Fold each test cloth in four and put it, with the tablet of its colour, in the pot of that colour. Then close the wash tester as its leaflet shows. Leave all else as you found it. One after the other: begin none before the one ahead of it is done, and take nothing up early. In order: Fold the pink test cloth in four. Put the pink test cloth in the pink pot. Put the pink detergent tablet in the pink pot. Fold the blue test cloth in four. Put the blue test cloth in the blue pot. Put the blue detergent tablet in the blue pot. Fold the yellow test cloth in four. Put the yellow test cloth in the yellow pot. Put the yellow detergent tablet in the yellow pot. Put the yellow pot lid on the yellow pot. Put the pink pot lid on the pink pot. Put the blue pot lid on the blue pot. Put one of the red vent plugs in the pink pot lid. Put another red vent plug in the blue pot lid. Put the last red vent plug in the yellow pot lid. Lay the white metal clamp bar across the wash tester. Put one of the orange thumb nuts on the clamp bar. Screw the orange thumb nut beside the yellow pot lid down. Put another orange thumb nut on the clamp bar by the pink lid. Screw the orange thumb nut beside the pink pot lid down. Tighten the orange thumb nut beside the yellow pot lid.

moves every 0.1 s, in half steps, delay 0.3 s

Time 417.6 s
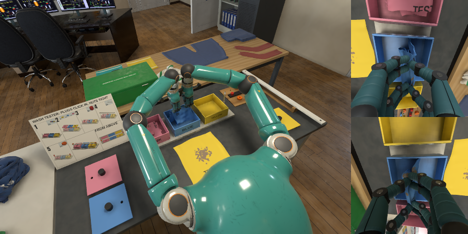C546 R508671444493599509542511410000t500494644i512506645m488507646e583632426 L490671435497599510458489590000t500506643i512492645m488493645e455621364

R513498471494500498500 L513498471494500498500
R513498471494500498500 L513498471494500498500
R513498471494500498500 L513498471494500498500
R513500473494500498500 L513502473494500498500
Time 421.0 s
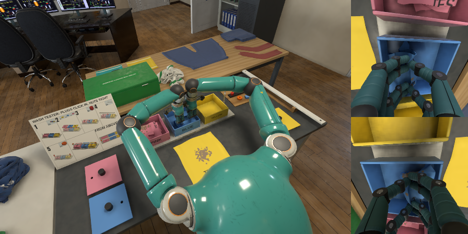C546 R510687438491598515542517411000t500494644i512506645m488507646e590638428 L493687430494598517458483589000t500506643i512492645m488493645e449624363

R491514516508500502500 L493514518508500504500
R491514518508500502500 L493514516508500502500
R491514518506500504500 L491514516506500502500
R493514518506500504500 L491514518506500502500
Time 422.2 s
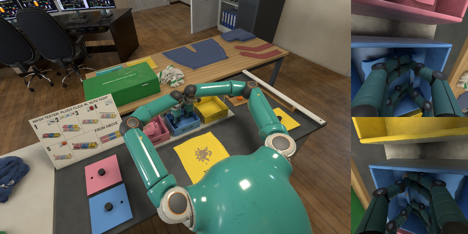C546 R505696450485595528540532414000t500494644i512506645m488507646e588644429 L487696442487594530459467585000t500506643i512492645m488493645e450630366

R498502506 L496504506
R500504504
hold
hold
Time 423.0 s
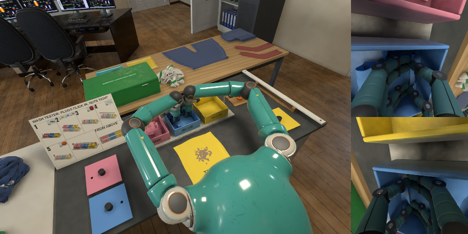C546 R503697453484594530540534415000t500494644i512506645m488507646e587644429 L485698445487594531459466585000t500506643i512492645m488493645e451631366

R502466494 L502468494
R500464496496500500500 L500464496498500498500t500494498
R502464498 L502462496498500498500
R502462498498500500500 L502462498498500498500m500505498
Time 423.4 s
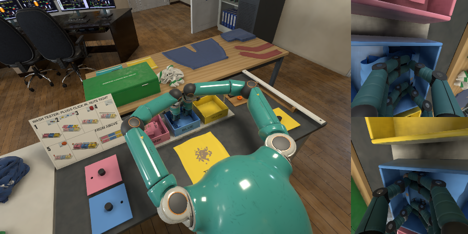C546 R504692452485594529539533414000t500494644i512506645m488507646e587641429 L486693444488594531459467585000t500506643i512493645m488493645e451629365

R500460498498500500500 L500462498498500500500i500505498m500506498
R498462500 L500462500498500500500
R500462502498500500500 L500462502498500500500
R500460502498500498500 L500462502498500498500t500494497
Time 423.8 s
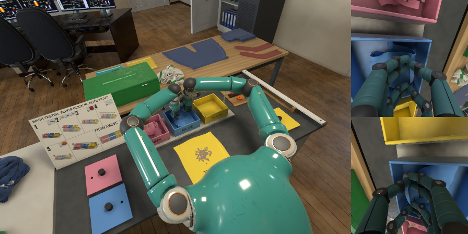C546 R504684452485595527539531414000t500494644i512506645m488507646e587638428 L486685443489595529459469586000t500506643i512492645m488492645e451625364

R500460500498500498500e492476492 L500460500498500498500e510478496
R498460500e494474492 L498458500498500500500
R500460502498500500500 L498460502
R500462502 L500464502498500500500
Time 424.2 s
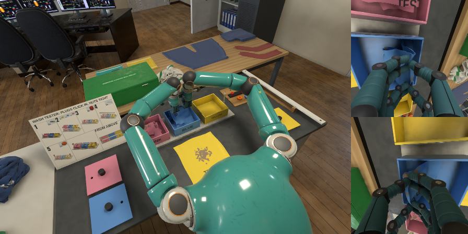C546 R504676452485595526540530413000t500494644i512506645m488507646e585634427 L486676443490595528459470586000t500506643i512492645m488493645e453622364

R498464504498500500500 L500464502
R498466504 L500466502
R498470504 L498468504
R498470506504500500500 L496470508502500500500
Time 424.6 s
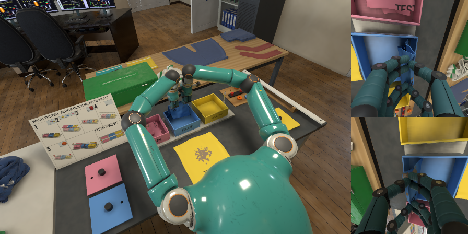C546 R504667452485596524540528413000t500494644i512506645m488507646e584630425 L486668444490596527459471586000t500506643i512492645m488493645e455619363

R493470516506500502500 L493472516506500502500
R489472522508500502500 L489472522508500504500
R487474529508500502500 L487472527508500504500
R486476531508500504500 L484476531506500504500
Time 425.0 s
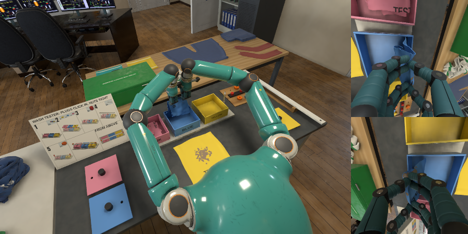C546 R503660454485595526540530413000t500494644i512506645m488507646e582627424 L485661446490595529459470586000t500506643i512492645m488493645e458617363

R484484533508500504500 L484484533508500504500
R484492533508502504500 L484492533508500502500
R484500535506502502500 L482500533506500502500
R484506537506500502500 L482506537506500504500
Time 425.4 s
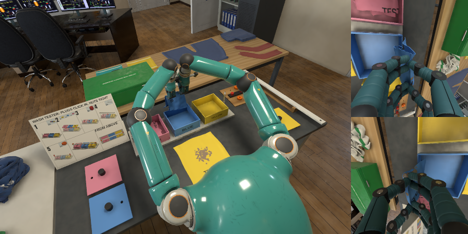C546 R500655461482593531539536415000t500494644i512506645m488507646e578626423 L482656452487593534460464584000t500506643i512492645m488493645e462617365

R484514535508500502500 L484512537508500504500
R486516533508500502500e488508499 L484516533508498502500
R489518523506500502500e494504500 L487518523506498502500
R493520516504500502500 L493520514504500502500
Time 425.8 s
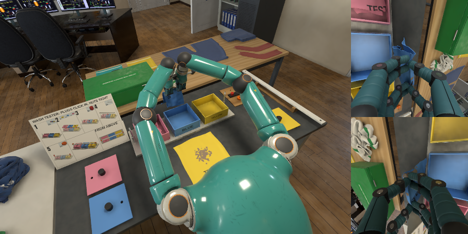C546 R496656468481591536538541417000t500494644i512506645m488507646e573628422 L479657460485591538461459583000t500506643i512492645m488493645e466620368

R498526508 L498528508
R498532506500500500500 L498532506500500500500
R498536504498500500500 L498534504498500498500
R500532502 L498532502
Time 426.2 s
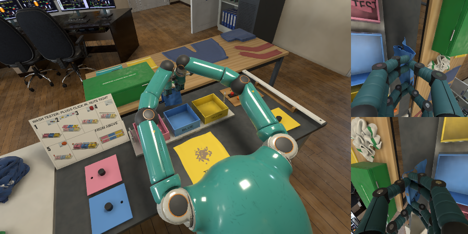C546 R494661472480590538537543418000t500494644i512506645m488507646e573629423 L477661464483590540461456581000t500506643i512492645m488493645e466623370

R500524500 L500524500
R500516498 L500514500
L500506500
hold
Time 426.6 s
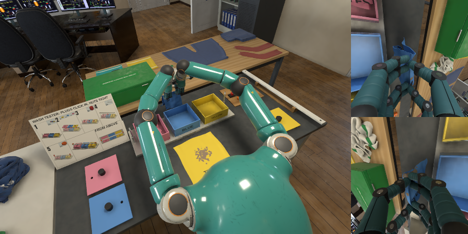C546 R494668473480590538537543418000t500494644i512506645m488507646e573633424 L476668465484590540461457581000t500506643i512492645m488493645e464626371

R500500500
hold
hold
hold
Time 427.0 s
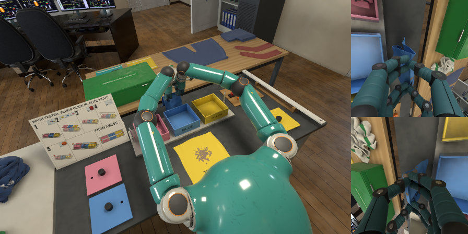C546 R494669473480590538537543418000t500494644i512506645m488507646e574633424 L476669465484590540461457581000t500506643i512492645m488493645e464626371

hold
R502502498498500498500 L500502498498500500500
R502506494496500498500 L502506494496500498500
R504512490494500498500 L505512488494500498500
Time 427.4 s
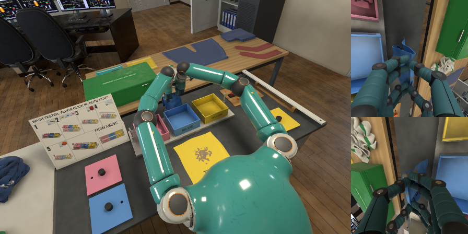C546 R494669473480590538537543418000t500494644i512506645m488507646e574633424 L476669465484590540461457581000t500506643i512492645m488493645e464626371

R507518486492500496500 L507518484492500496500
R509520482490500496500 L509522482488500495500
R509522478488500495500 L509524478486500495500
R511524478486500493500 L511522478488500493500
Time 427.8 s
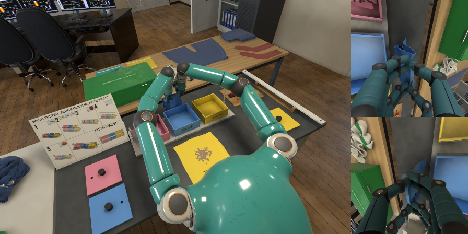C546 R495671471482592534538538416000t500494644i512506645m488507646e574634424 L477671462486592536460462583000t500506643i512492645m488493645e463627371

R511522478486500493500 L509522478488500493500
R511522477486500493500 L509522478486502493500
R511522477488500493500 L511520477486502493500
R511520478488500493500 L511520477486500493500
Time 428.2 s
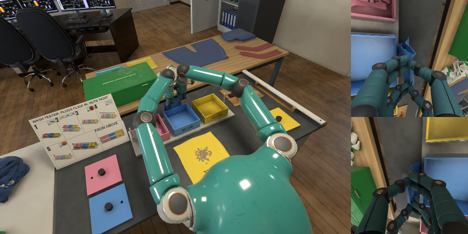C546 R497676466486596525540529413000t500494644i512506645m488507646e574636425 L480676458490596527458471586000t500506643i512492645m488493645e462628371

R511518478486500495500 L509520476486500495500
R511518477486498495500 L511520478488500495500
R511520477486498493500e502502500 L511518477488500493500
R511518477488500493500 L511518477488500493500
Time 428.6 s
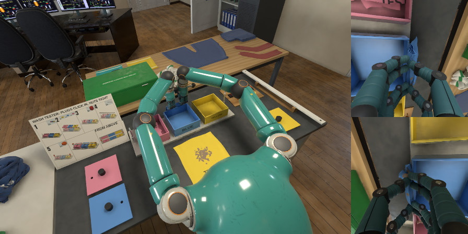C546 R500680461490598516541518411000t500494644i512506645m488507646e574638426 L482681452495598517458482589000t500506643i512492645m488493645e462630372

R509516476488500493500 L511518477486500493500
R511518477486500493500 L511518477486500493500
R511516478486500495500 L511514478488500493500
R509514478486500495500 L509512478488500495500
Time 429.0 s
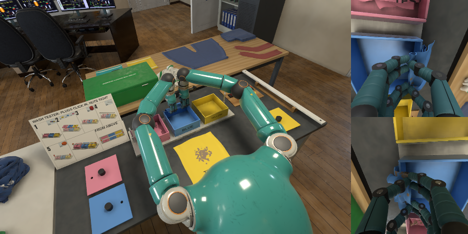C546 R502684455495600506542508410000t500494644i512505645m488507646e575639426 L485685447499600508457492590000t500506643i512492645m488493645e461632372

R509512480488500493500 L509512478486502495500
R509510478488500493500 L509512480486502493500
R509510478486500495500 L509512480486500493500
R511512478486500493500 L509512478488500493500
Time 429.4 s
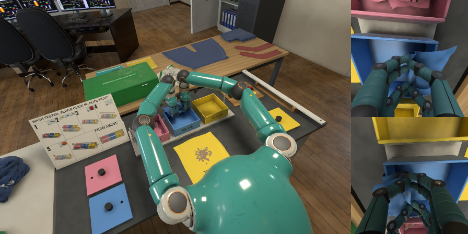C546 R505688450499600497542498409000t500494644i512505645m488507646e575642426 L487688442503600499458502591000t500505643i512492645m488493645e461634372

R511514478488500493500 L511512478488500493500
R509516478488500493500 L511514477486500495500
R511516477486500495500 L511516477486500495500
R513518475486500495500 L513518475488500493500
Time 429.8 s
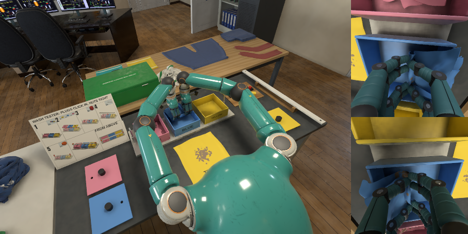C546 R507690445503599487542487410000t500494644i512505645m488507646e574644427 L489691437508599490458513590000t500505643i512492645m488493645e460636373

R513518475488500493500 L511520475488500493500
R511518477488498493500 L509518476488500495500
R509516478490498496500 L509516478490500496500
R507512484494500498500e504502502 L509512484492500496500
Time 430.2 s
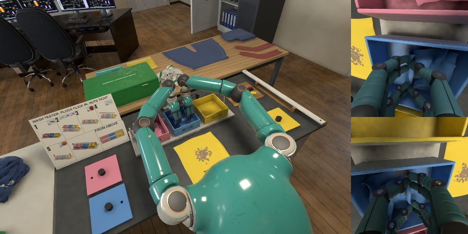C546 R510694440507597478541477412000t500494644i512505645m488507646e575647427 L492694431512597480459523588000t500505643i512492645m488493645e459639373

R504506490496500498500 L504508490
R502502496
hold
hold
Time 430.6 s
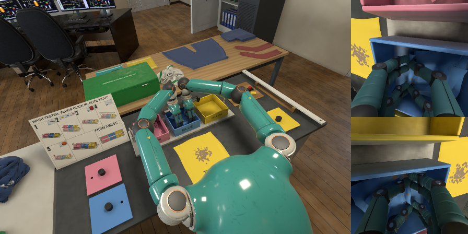C546 R511696436510596473541471414000t500494644i512505645m488507646e576648428 L494697428515596475460529587000t500505643i512492645m488493645e458641373

hold
R500504500494500498500t500506498i500497499m500494498 L500504500494502498500t500495498m500505498
R500506498488500495500t500500499i500501500m500499499 L500506498490502496500t500501500i500500499m500501500
R500506498486500495500t500491501i500509501m500507500 L500506498488500493500t500510502i500493501m500493501
R500504498488500493500t500488502i500511502m500509501 L502504498486500493500t500512502i500491501m500491501
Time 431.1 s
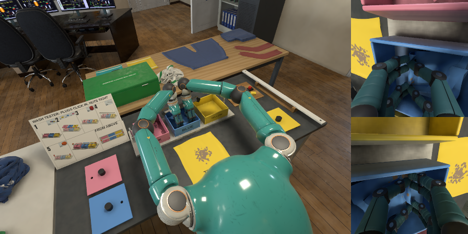C546 R511697436511595471541469414000t500494644i512505645m488507646e575649428 L494697428515595473461531587000t500505643i512492645m488493645e459642373

R502502496488500493500t500488502m500509501 L504502496486500495500t500511502m500491501
R504500494488500495500t500489502i500505501e484496497 L504500494488500495500t500508502i500496501m500495501
R504498492492500496500t500490502 L504498492492500496500t500507501m500498500
R504496492496500496500t500491502 L502496492494500498500t500506501
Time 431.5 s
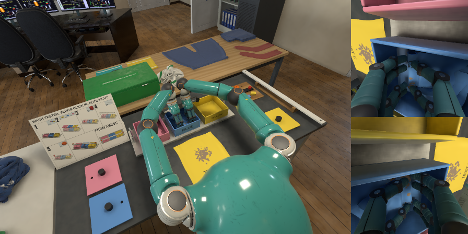C546 R512697435515591462540459418010t500487644i512515646m488514646e571650426 L494698427519591464462541583012t500514645i512485646m488485647e464645376

R502488494t500493502e502488498 L502488494498500500500
R502480498502500502500e508478500 L502478498504500502500
R500468502510500506500t500498501 L500466502512500505500t500500501
R498458504518500509500t500502500i500499500m500499500 L498458504518500509500t500498500
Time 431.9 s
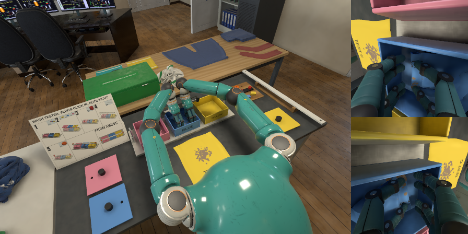C546 R512696433517589458539455419021t500479646i512516647m488517646e570648426 L495696425521589460463545581019t500520645i512483647m488483647e464645376

R496448510525502511500t500507498i500496499m500497499 L496450508523500511500t500497500e477448479
R493444514527500513500t500503499i500502500m500501500 L493444514527498513500t500499499i500499500m500499500e479442475
R491440516529500513500 L493438516529498513500
R491438518529502513500i500504500m500504500 L491438518529500513500t500501500i500498500m500498500
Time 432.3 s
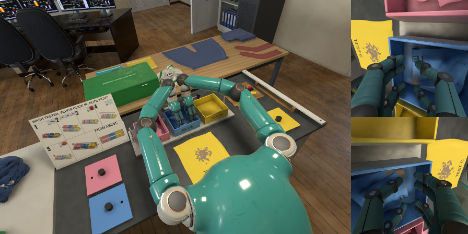C546 R512687435511595470541468414019t500479646i512515647m488516646e575641426 L494688426516595472461532586019t500519646i512483647m488483647e460637373

R493448516525502511500t500499500 L491448516525500511500
R493460514520500509500 L493460514520500509500
R496478510512500505500 L498478508512500505500
R498492504504500502500 L498492504
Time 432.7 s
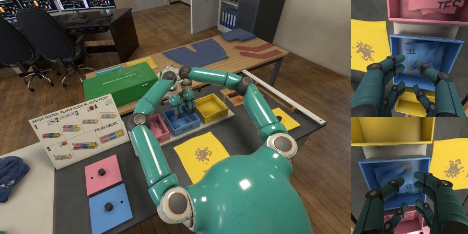C546 R510675439501600491542491410021t500481645i512518646m488519646e580633425 L492675430506600493458509590021t500520646i512482647m488482647e457626368

hold
hold
L496498496500502500500
L488494491500504502500
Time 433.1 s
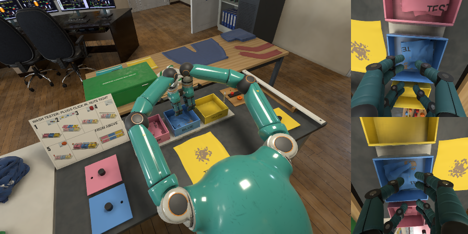C546 R509672440499600496542497409022t500480645i512519646m488519646e581631425 L492672432504600498458503591021t500520646i512481647m488481647e456624367

L475488487500506502500
L465484480500510502500t500501500i500499500
L459482472502512502500
Rm500501500 L458482466502514502500
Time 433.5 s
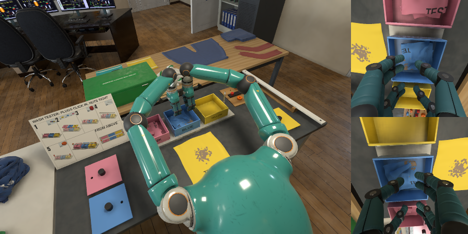C546 R509672440499600496542496409022t500480645i512519646m488519646e581631425 L489671430503600498460503592021t500520646i512481647m488481647e454623365

R496502500502500500500t500503499i500498499m500498500 L458484464502516502500
R490504500504500500500t500502500i500498500 L460486462500516502500m500499500
R480506497506500500500t500502500i500499500m500499500 L464490462500514502500
R472508497510500500500t500505499i500496499m500497499 L466492460500516502500
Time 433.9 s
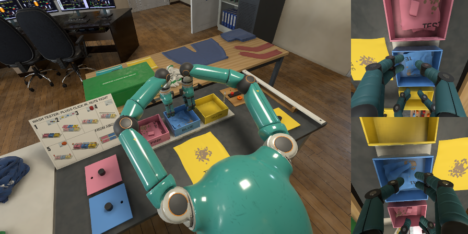C546 R509672440499600496542497409021t500481645i512518646m488519646e580631425 L480667423501600500470501595022t500521646i512481647m488481647e445621358

R466514496512500501500t500499500i500501500m500501500 L466496460500520500500
R464518496514500501500t500502500i500498500m500498500 L468498458500522500500t500501500i500499500m500499500e466496460
R466520498514500499500t500501501i500499501m500499501e474498491 L472502457500526500500
R470520499514498499500t500503501i500497501m500497501e476496491 L476504453500530500500
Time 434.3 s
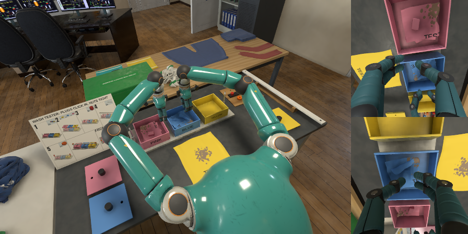C546 R503674439499600503542503409015t500484645i512516646m488517646e576631424 L472665415500600500483500599023t500521646i512481647m488480647e437621350

R472524501514500501500t500504500i500496500m500496500 L478508449500532500500
R476526503512500501500t500503500i500496500m500495500 L482510447500534500500
R478530507510498500500t500502499i500498499m500498499 L486512449498530500500
R478532509510498500500t500505498i500496499m500496499 L490512455498524500500
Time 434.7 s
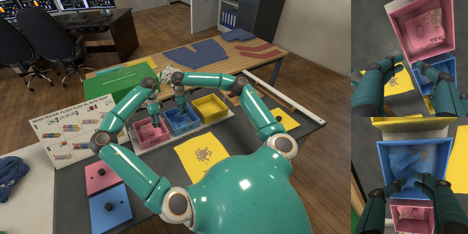C546 R496679440499599513542513410011t500486645i512514647m488515647e571631423 L466666404500600501505499600025t500522646i512480647m488480647e429621341

R482536509510500500500t500501500i500499500m500499500 L493508470498518500500
R484536507510500500500t500503499i500497499m500497499 L497504482500510500500
R488536507510500500500t500506497i500495498m500495498 L498502492500504500500
R492538506508500500500t500499500i500500501m500500501 L500502498
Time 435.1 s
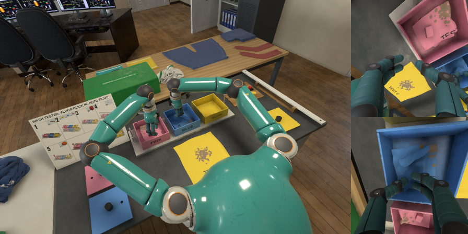C546 R492686441499598521543519412004t500490644i512510646m488511646e567635422 L464669395500600500524500597025t500522646i512480647m488480647e424623333

R498536504506498500500t500501500i500499500m500499500
R502530504t500504499i500496499m500496499
R502520504502500502500t500496502i500501501m500501501
R502512502t500496502i500503501e504496500
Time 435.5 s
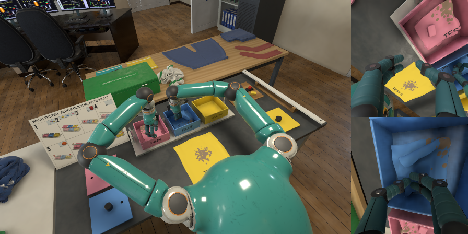C546 R490694443499596527544524413000t500492644i512509646m488510646e565638423 L464669394500600500526500597025t500522646i512480647m488480647e423623332

R508506504e508494502 Le502496500
R512502507t500498501
R514498509
R516502509
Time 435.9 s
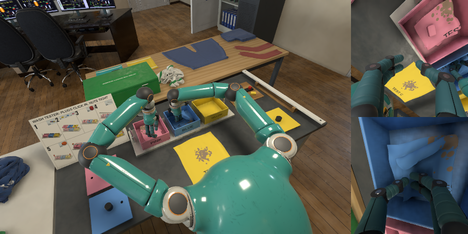C546 R491697444498596527543526414003t500490645i512510646m488510646e566639423 L464669394500600500525500597025t500522646i512480647m488480647e423623332

R516500511
R514502509
R514500509
R516500509
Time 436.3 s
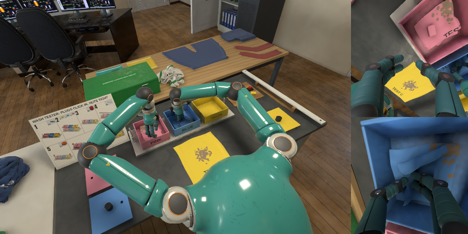C546 R494697446498596528543526414005t500489645i512510646m488510647e570639424 L464669394500600500526500597025t500522646i512480647m488480647e423623332

R516500509
R514500509
R514500511
R514502509502500498500
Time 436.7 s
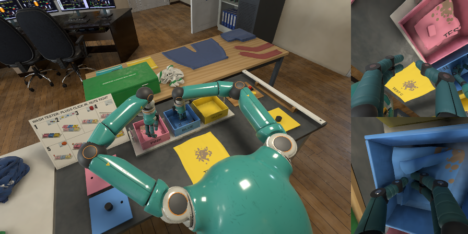C546 R497697448498596527543526414005t500489645i512510646m488510647e573639425 L464669394500600500526500597025t500522646i512480647m488480647e423623332

R516502509502500496500
R516500509502500496500
R516500509502500496500
R514502509500500496500
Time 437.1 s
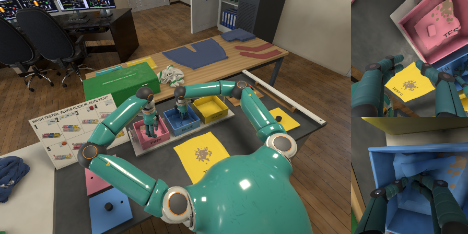C546 R500697450499596528544526414005t500489645i512510646m488510647e575639426 L464669394500600500526500597025t500522646i512480647m488480647e423623332

R514502509500500496500
R514500507502500496500m500501500
R508496502
R502488498t500497500i500502500m500504500
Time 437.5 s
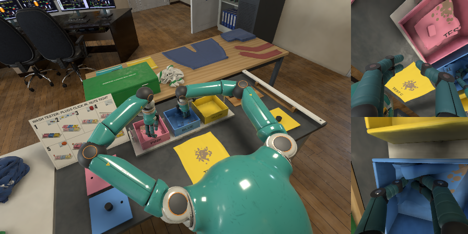C546 R503697452502596529544525414005t500489645i512510646m488510647e577639426 L464669394500600500526500597025t500522646i512480647m488480647e423623332

R500472494m500503500
R498458492498500500500t500496500i500504500m500504500
R500448492492502504500t500497500i500504500e506474494
R506444490484504505500t500496500i500505500m500504500e510472494
